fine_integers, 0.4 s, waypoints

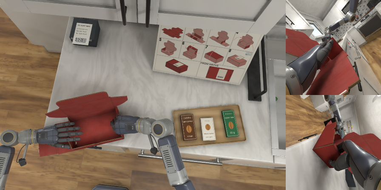R 567 -75 957, 40 39 -83, -36 90 25, 5, tips 15 34 123, 23 55 123, 4 54 125, -10 43 56, -22 42 51. L 482 138 908, 19 -64 -75, -9 75 -66, 29, tips 55 -104 74, 26 -142 98, 4 -153 102, -18 -145 97, -40 -122 85. Base. Camera 381 -195 1990, 30 3 -95, 11 -99 1
56737,-7526,95689,-4059,25891,4637,530,1478,3418,12296,2255,5474,12262,353,5422,12535,-1026,4331,5561,-2218,4186,5059,48178,13763,90833,-2295,28021,-10464,2891,5508,-10374,7416,2649,-14210,9791,405,-15321,10201,-1771,-14454,9695,-3982,-12230,8527,0,0,0

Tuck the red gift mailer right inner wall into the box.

56772,-7216,94158,-4221,25944,4094,23,2006,4969,11746,2245,5345,12197,528,4405,12005,-1038,4353,5537,-2182,4184,5055,48156,13617,90090,-2275,28179,-10233,2720,5469,-10402,7423,2841,-13825,10263,414,-15284,10245,-1806,-14476,9765,-4070,-11749,9009,3,9,3
